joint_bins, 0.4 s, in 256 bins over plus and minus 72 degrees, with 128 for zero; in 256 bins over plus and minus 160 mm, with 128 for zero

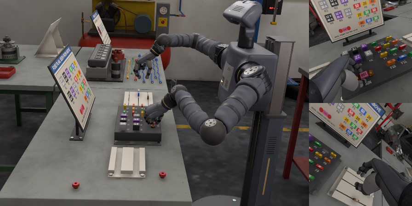R joints 95 78 -85 126 -113 74 -125, 480 -319 983, 0 0 -100, 100 -7 0, 23, tips 14 28 124, 24 66 125, 6 65 125, -10 40 66, -22 39 60. L joints 58 43 -73 128 38 -71 86, 459 39 869, -5 -38 -92, -100 7 2, 12, tips 16 -28 124, 16 -66 125, 7 -45 63, -10 -43 56, -22 -42 51. Torso joints 630. Base. Camera 657 1616 1554, -12 -93 -35, -99 11 5

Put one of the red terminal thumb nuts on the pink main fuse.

128 128 128 128 128 128 128 60 128 128 128 128 128 128 128 128 128 128 128 128 128 128 128 136 134 136 133 143 123 124 51 128 131 128 127 125 129 128 129 136 128 130 134 128 129 132 128 128 128 128
